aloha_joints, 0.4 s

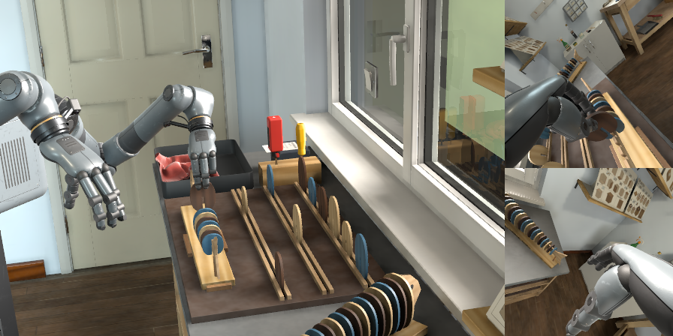R joints 80 61 -42 90 -111 92 -139, 605 -134 1208, 0 0 -100, 100 0 0, 96, tips 17 -13 122, 29 106 123, 6 107 125, -18 107 121. L joints -24 38 51 131 95 -97 -40, 336 440 1008, 11 -8 -99, -70 70 -14, 0, tips 17 -37 123, 24 -54 124, 6 -52 125, -13 -42 56. Torso joints 662. Base. Camera 1608 -946 1727, -58 73 -34, 79 61 -5
[-0.412, 0.672, 0.898, 2.287, 1.654, -1.695, -0.700, 0.00, 0.017, -0.037, 0.123, 0.024, -0.054, 0.124, 0.006, -0.052, 0.125, -0.013, -0.042, 0.056, 1.398, 1.065, -0.732, 1.573, -1.937, 1.605, -2.427, 1.00, 0.017, -0.013, 0.122, 0.029, 0.106, 0.123, 0.006, 0.107, 0.125, -0.018, 0.107, 0.121, 0.662, 0.000, 0.000, 0.000]

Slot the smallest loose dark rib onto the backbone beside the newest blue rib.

[-0.397, 0.680, 0.893, 2.241, 1.698, -1.721, -0.755, 0.00, 0.022, -0.072, 0.104, 0.023, -0.036, 0.115, 0.006, -0.034, 0.113, -0.013, -0.042, 0.057, 1.399, 1.063, -0.733, 1.572, -1.938, 1.605, -2.427, 1.00, 0.017, -0.013, 0.122, 0.029, 0.106, 0.124, 0.006, 0.107, 0.125, -0.018, 0.107, 0.121, 0.662, 0.000, 0.000, 0.000]
